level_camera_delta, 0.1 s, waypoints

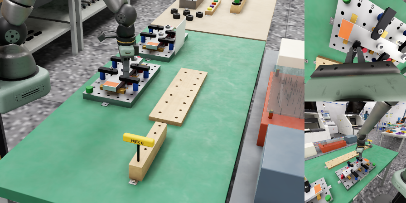R -80 639 1320, 0 100 0, -17 0 99, 11. Base. Camera 1547, 1 50 87, 100 -3 0

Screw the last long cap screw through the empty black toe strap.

R500500500500510501514 B500500500
